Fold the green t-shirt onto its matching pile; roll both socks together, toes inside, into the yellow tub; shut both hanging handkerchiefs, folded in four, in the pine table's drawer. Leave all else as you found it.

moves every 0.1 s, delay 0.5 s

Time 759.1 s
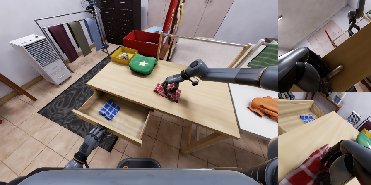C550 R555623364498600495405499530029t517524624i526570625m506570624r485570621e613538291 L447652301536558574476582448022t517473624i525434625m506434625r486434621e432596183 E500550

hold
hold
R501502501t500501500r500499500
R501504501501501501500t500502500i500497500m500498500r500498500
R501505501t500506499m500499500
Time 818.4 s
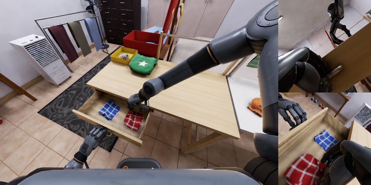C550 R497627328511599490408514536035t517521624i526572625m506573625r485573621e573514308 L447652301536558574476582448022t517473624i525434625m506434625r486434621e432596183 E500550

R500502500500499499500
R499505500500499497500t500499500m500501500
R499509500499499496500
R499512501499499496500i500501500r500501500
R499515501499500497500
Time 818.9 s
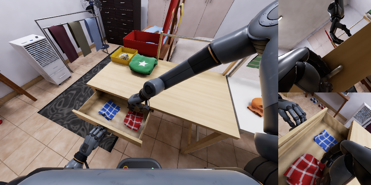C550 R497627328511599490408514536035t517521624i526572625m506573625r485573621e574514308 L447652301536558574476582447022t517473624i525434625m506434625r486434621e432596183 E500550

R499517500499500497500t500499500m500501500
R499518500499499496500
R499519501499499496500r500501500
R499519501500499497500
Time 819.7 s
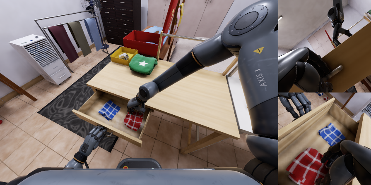C550 R497637328521597487409524534038t517519624i526574625m506574625r485574621e565517312 L447652301536558574476582447022t517473624i525434625m506434625r486434621e432596183 E500550

R499512501
R500511500
R500510500
R499508501
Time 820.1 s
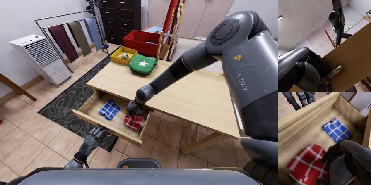C550 R497645328526596487410529532039t517519624i526575625m506575625r485575621e559522314 L447652301536558574476582447022t517473624i525434625m506434625r486434621e432596183 E500550

R499505501
R498502501
R497501501
R495501502
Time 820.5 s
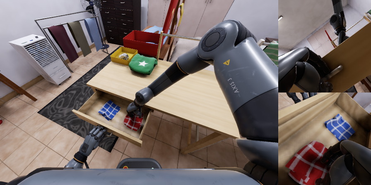C550 R496650328527595486410530532040t517519624i526575625m506575625r485575621e556526315 L447652301536558574476582447022t517473624i525434625m506434625r486434621e432596183 E500550

R494500503
R493500503
R492500503
R492500503e497505501
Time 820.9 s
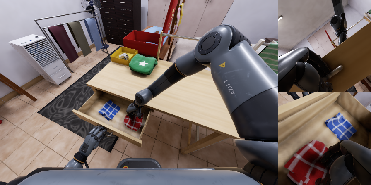C550 R496652329527595486410530532040t517519624i526575625m506575625r485575621e555529316 L447652301536558574476582447022t517473624i525434625m506434625r486434621e432596183 E500550

R492500503
R493500503
R494499502
R496496502
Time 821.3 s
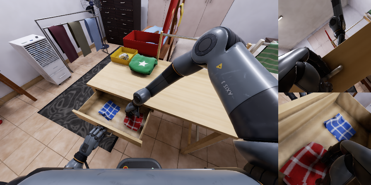C550 R493653330527595486410530532040t517519624i526575625m506575625r485575621e553530316 L447652301536558574476582447022t517473624i525434625m506434625r486434621e432596183 E500550

R496492501
R496487500
R497485499
R498487498
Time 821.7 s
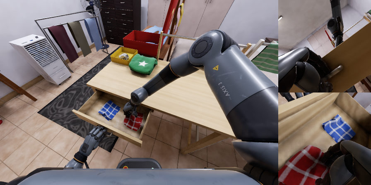C550 R490653331527595486410530532040t517519624i526575625m506575625r485575621e552531316 L447652301536558574476582447022t517473624i525434625m506434625r486434621e432596184 E500550

R498491497
R497495495
R497498492499500500500
R496500487
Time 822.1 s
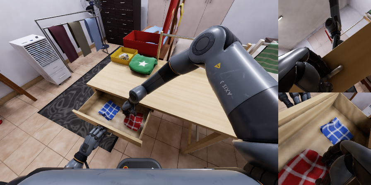C550 R488649332527595487410530532040t517519624i526575625m506575625r485575621e551529316 L447652301536558574476582448022t517473624i525434625m506434625r486434621e432596184 E500550

R495501485499500501500
R495501484
R496501485499500500500
R497501487498499500500
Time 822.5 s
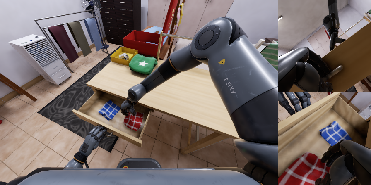C550 R487645330527595487410530532040t517519624i526575625m506575625r485575621e550525315 L447652301536558574476582448022t517473624i525434625m506434625r486434621e432596184 E500550

R498501491
R500502496
R501504498
R501507499
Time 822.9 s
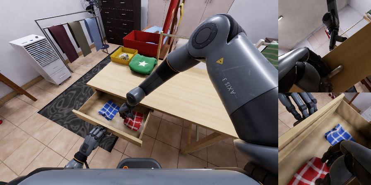C550 R485645323527595485410530531040t517519624i526575625m506575625r485575621e547523314 L447652301536558574476582447022t517473624i525434625m506434625r486434621e432596184 E500550

R501509499
R501511499
R501511500
R501510500
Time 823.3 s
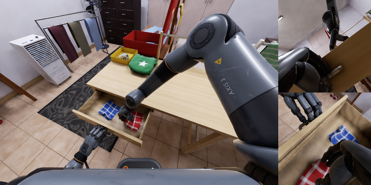C550 R484646320527595484410530530040t517519624i526575625m506575625r485575621e546523314 L447652301536558574476582447022t517473624i525434625m506434625r486434621e432596184 E500550

R501510499
R500508499
R500505500
hold
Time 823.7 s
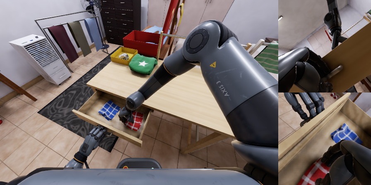C550 R484651319527595484410530530040t517519624i526575625m506575625r485575621e545526314 L447652301536558574476582447022t517473624i525434625m506434625r486434621e432596184 E500550

Rm500501500
R501498500i500502500
R501494500500500501500
R500488500i500502500m500501500
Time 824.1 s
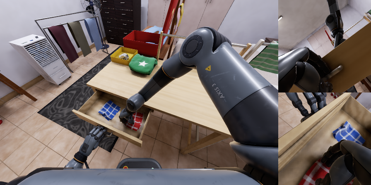C550 R484654319527595484410530530039t517519624i526574625m506575625r485575621e544529315 L447652301536558574476582447022t517473624i525434625m506434625r486434621e432596184 E500550

R500483500
R501481501
R501482501500500501500i500499500m500499500
R503483502501501502500
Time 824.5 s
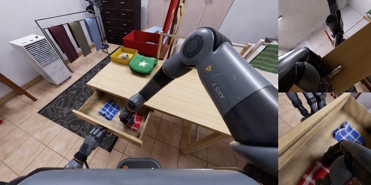C550 R485653319526595484409530530039t517519624i526574625m506575625r485575621e545529315 L447652301536558574476582447022t517473624i525434625m506434625r486434621e432596184 E500550

R505484503501501503500t500501500i500499500m500499500
R508483505501501503500i500499500
R510483506501501503500r500499500
R512483507501501503500i500499500
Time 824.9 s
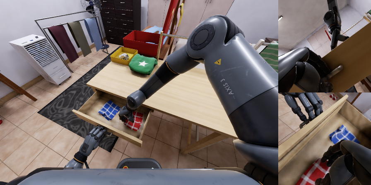C550 R485646320525596484409529530040t517519624i526576625m506576625r485575621e547524314 L447652301536557574477582448022t517473624i525434625m506434625r486434621e432596184 E500550

R513483508501501503500t500501500
R514483508501501503500m500499500
R514485508502501503500m500500501r500499500
R512487507502501503500t500504500i500498500m500499500e524498495
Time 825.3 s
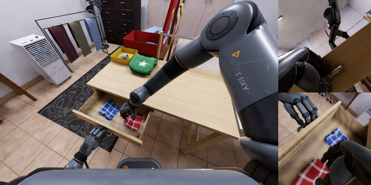C550 R488639321521597486408524532038t517519624i526574625m506574625r485575621e553519313 L447652301536557574477582448022t517473624i525434625m506434625r486434621e432596184 E500550

R510489506501502502500t500501500i500499500
R508493504501501502500
R505495503501501503500m500499500
R503498501
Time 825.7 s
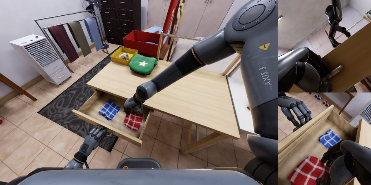C550 R493631325516598488408519534037t517520624i526574625m506574625r485574621e564515311 L447652301536557574476582448022t517473624i525434625m506434625r486434621e432596184 E500550

hold
hold
hold
R505498499500501500500t500497500i500503500m500503500r500503500 Lt500497500i500501500m500501500r500502500
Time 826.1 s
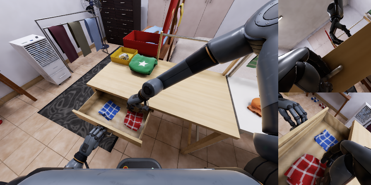C550 R497627327511599490408514536035t517521624i526573625m506573625r485573621e573514309 L447652301536557574476582448022t517473624i525434625m506434625r486434621e432596184 E500550

R511495497500502500500 Lt500492498i500504499m500502499r500504500
R515494496500502500500t500495500i500505500m500505500r500505500 Lt500496500i500504500m500504500
R518493495500502500500t500498500i500502500m500502500r500502500 L501500501t500496499i500503500m500502500r500504500
R521492495500502500500t500494500i500505500m500505500r500505500 Lt501492498i500504499m500502499r500504500
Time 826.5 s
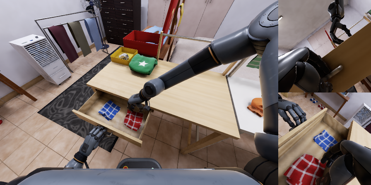C550 R497627328510599490408513537035t517521624i526573625m506573625r485573621e575514308 L447652301536558574476582448022t517473624i525434625m506434625r486434621e432596184 E500550

R522491495500502500500t500498500i500502500m500502500r500501500 Lt501489497i500506498m500503499r500504500
R524491493500502500500t500493500i501506500m500506500r499506500 Lt501486495i499508497m500504498r500503500
R526490493499503500500t500498500i500502500m500502500r500502500 Lt502485495m500504499
R527490492499503500500t500493500i501506500m500506500r499507500 L501498502i500504499m500503499r500501500
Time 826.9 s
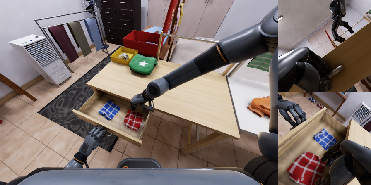C550 R503625326510599490409513539043t517517624i526577625m506577625r485577621e578512306 L447652301536558574476582448014t517468623i525438625m506437624r486438621e432596184 E500550

R529490492t500498500i500502500m500502500r500502500 Lt502486495i500504499
R530489492500502499500t500493500i501506500m500507500r499506500 L502497503t502485495m500502500r500502500
R530488492500503499500t500498500i500502500m500502500r500502500 L502497504i500503499
R529489492499502500500t500493500i501507500m500507500r499507500 L503497505
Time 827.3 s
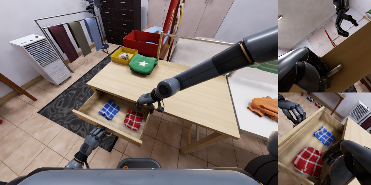C550 R513621323509599490410513542053t517512624i527582625m506582625r484582621e587508300 L447652301536558573476582447004t517463622i524444622m506441623r486442621e432597184 E500550

R530489492499502500500t500497500i500503500m500502500r500503500 L503496506m500501500
R530489492499502500500t500493500i501507500m500507500r499507500 L504496507t501485495i500503500m500501500r500501500
R529489492499502500500t500497500i500503500m500503500r500503499e531522458 L504496507
R527490492500502499500t500493500i501507500m500507500r499507499e527525458 L503496507
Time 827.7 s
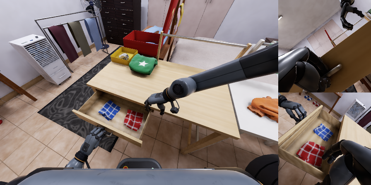C550 R525616320509599490412513545063t516507624i527587625m506587625r484587621e599506289 L447653302536558573477582447001t517462622i524447622m506443622r487444621e432597184 E500550

R526490493500502499500t501497500i500503500m500503500r500503500e523527459 L503496507t502485494i500503499
R525491494499502500500t501494500i501506500m500507500r499506500e517525462 L504496508
R524492494499502500500i500503500m500504500r500503500e511521465 L504496509i500502499
R521492495499502499500t500494499i500504500m500506500r499506500 L505495510t502486495
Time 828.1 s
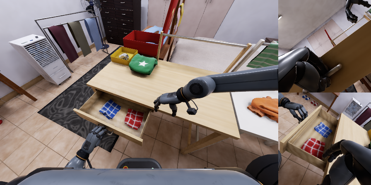C550 R538611316508599489413512548075t516501624i528593625m506593625r483593622e614511273 L448653304536558573477582447000t517462622i524447622m506445622r487445621e432598185 E500550

R519492496500502499500t500497499r500504500 L505495511
R516494496500502500500t500495499i501505499m500506500r499506500 L505495511t502485494
R513496496500502500500 L506495511
R508498498 L506496512
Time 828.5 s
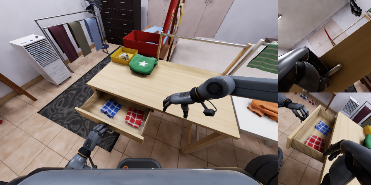C550 R550607314508599489415512551089t517494624i528600625m506599625r483599621e625523254 L450653307535558573477582447000t517461622i524448623m506445622r487445621e432600187 E500550

L506496513
R501500500 L506495514
L507495514
L507495514
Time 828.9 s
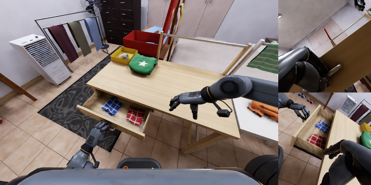C550 R557604311508599489417513554096t517489622i529604624m506606625r482606621e627529241 L451653311536558573477582447000t517462622i524448622m506445622r487445621e432602189 E500550

L507495514
L507495514
L507495514
L507495514
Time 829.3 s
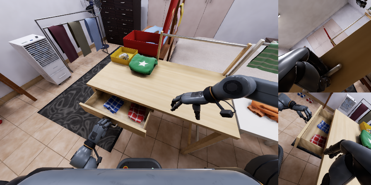C550 R559604311508599489417513554096t517487622i529604624m506607625r482607621e627531238 L454653316536558573477582447000t517461622i524447622m506445622r487445621e432605192 E500550

L507495514
L507495515
L507495515
L507495514
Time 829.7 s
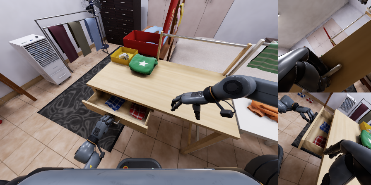C550 R559604311508599489417513554096t517487622i529604624m506607625r482607621e627531238 L456653322536558573477582447000t516461622i524448622m506445622r487445621e433608196 E500550

L507495513
L507495513
L506495513
L506495513
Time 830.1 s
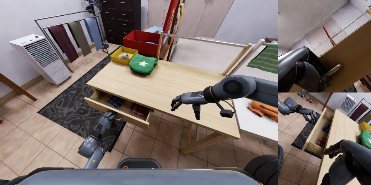C550 R559604311508599489417513554096t517487622i529604624m506607625r482607621e627531238 L459653328536558573477582447000t517461622i524448622m506445622r487445621e433611201 E500550

L506495512
L506495511
L506495511
L505495510
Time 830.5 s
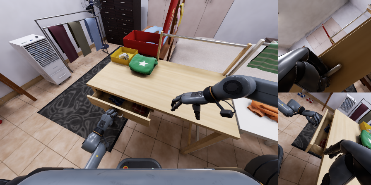C550 R559604311508599489417513554096t517487622i529604624m506607625r482607621e627531238 L461653333536558573477582447000t516461622i524448622m506445622r487445621e433614205 E500550

L505495509
L505495509t503485495
L505495508
L504495507
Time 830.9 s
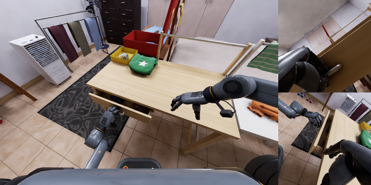C550 R559604311508599489417513554096t517487622i529604624m506607625r482607621e627531238 L463653338535558573477582447000t516461622i524448622m506445622r487445621e434616209 E500550

L504495507
L504495507t502486495
L504495507t502487495
L504495507i500501499
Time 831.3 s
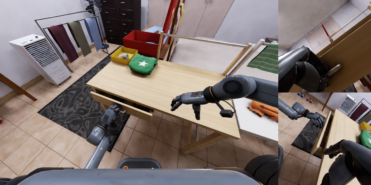C550 R559604311508599489417513554096t517487622i529604624m506607625r482607621e627531238 L465653342535558573477582447000t517461622i524447622m506445622r487445621e434617213 E500550

L504495506t502488495
L504495506t502487495
L503495505t502486494i500502499
L503495504t503485494
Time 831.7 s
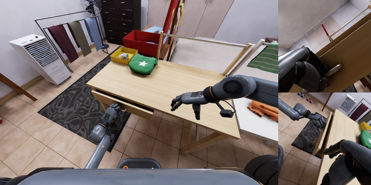C550 R559604311508599489417513554096t517487622i529604624m506607625r482607621e627531238 L466653345535558573477582447000t517461622i524447622m506445622r487445621e435618215 E500550

L503495504t503484494i500503499m500501500r500501500
hold
L502494502
L502494502
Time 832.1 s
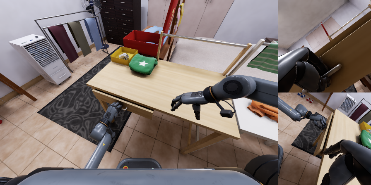C550 R559604311508599489417513554096t517487622i529604624m506607625r482607621e627531238 L467653347535558573477582447000t517462622i524447622m506445622r487445621e435619217 E500550

hold
Lt502484494
hold
hold
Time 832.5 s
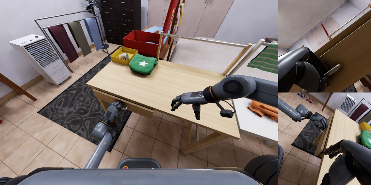C550 R559604311508599489417513554096t517487622i529604624m506607625r482607621e627531238 L467653348535558573477581447000t517461622i524448622m506446622r487446621e435619218 E500550

hold
hold
R501499499
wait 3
L502496501t502488496i500501500
L502498501t502492497i500500501m500499500
L502499502t501497499i500501500m500499500
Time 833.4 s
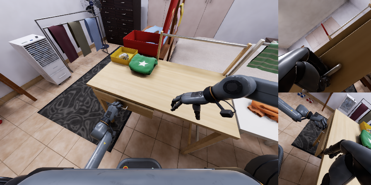C550 R559603311508599489417513554096t517487622i529604624m506607625r482607621e627531238 L468653348535558573477581447000t517461622i524448622m506446622r487446621e435619219 E500550

L502500503t500501500i500500499m500499500
Li500501499m500501500
L501500502t500499500
L501500503
L502501503m500498501
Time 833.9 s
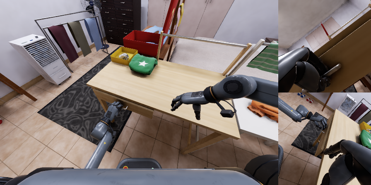C550 R559603311508599489417513554096t517487622i529604624m506607625r482607621e627531238 L468653349536558574477582447000t517461622i524447623m506445622r487446621e436620219 E500550

L502501504
L502500504t500497499
L501500504m500497501
L501500503
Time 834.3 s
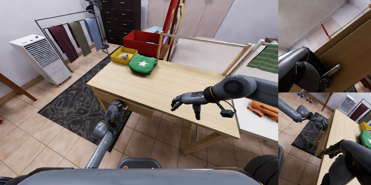C550 R559603311508599489417513554096t517487622i529604624m506607625r482607621e627531238 L468653350536557574477582448000t516463622i524448622m506447622r487446621e436620220 E500550

L501500503
L501500503t501497499m500496502
L501500503t501496499
L501500503
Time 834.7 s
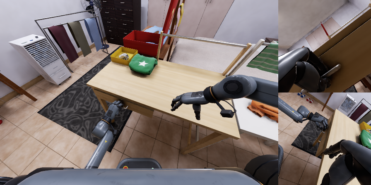C550 R559603311508599489417513554096t517487622i529604624m506607625r482607621e627531238 L469653351536557574477582448000t516463622i524448622m506447622r487446621e436620221 E500550

L501500502m500496502
Lm500496502
Lm500496502
hold
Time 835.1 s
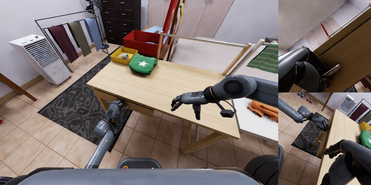C550 R559603311508599489417513554096t517487622i529604624m506607625r482607621e627531238 L469653352536557574477582448000t516462622i524448622m506447622r487446621e436620222 E500550

Lm500496502
hold
Lm500495501
Lt500496498
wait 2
L501499502
Lm500496502
L501500503t501497499
L501500503
L501500503t501497500
Lm500495503
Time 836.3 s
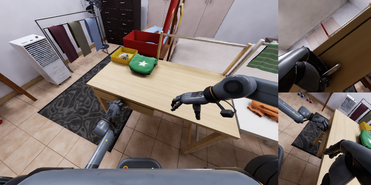C550 R559603311508599489417513554096t517487622i529604624m506607625r482607621e627531238 L469653352536557574477582448000t516461622i524448622m506446622r487446621e437621223 E500550

L501500504m500495503
R500500501
hold
hold
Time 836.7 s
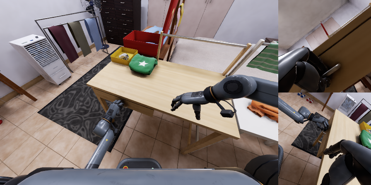C550 R559603311508599489417513554096t517487622i529604624m506607625r482607621e627531239 L470653353536557574477582448000t517461622i524448622m506446622r487446621e437621223 E500550

L501501503t500499499i500498501m500491503r500497500
Li500498501
Li500498500m500490503r500498500
Lt500499499m500490503
Lt500500499m500489503
hold
Lt500503500i500498500m500486503r500498500
L501499503t500504501m500485504
L501499502t500507501i501494501m500480504r499493500
L501498501t500507502i501492502m500477505r499492500
